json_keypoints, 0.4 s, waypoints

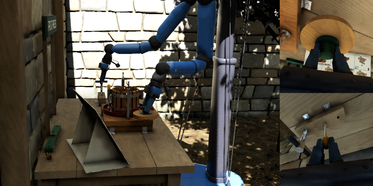R 647 -332 179, 23 -4 -97, 18 98 0, 16. L 417 408 162, 38 10 -92, -26 97 0, 33. Base. Camera 626 2206 642, -10 -97 -21, -100 9 2
{"right": {"points": [618.9, -326.5, 295.5, 643.5, -349.6, 178.9, 650.0, -313.9, 178.8]}, "left": {"points": [371.6, 395.7, 272.5, 410.2, 434.0, 162.2, 423.9, 382.3, 162.0]}, "base": [0.0, 0.0, 0.000]}

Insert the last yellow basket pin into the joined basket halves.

{"right": {"points": [594.7, -293.0, 341.4, 620.1, -305.6, 224.4, 622.2, -285.4, 224.4]}, "left": {"points": [370.9, 395.6, 273.8, 413.8, 417.9, 163.5, 419.0, 398.2, 163.5]}, "base": [0.1, 0.0, 0.000]}
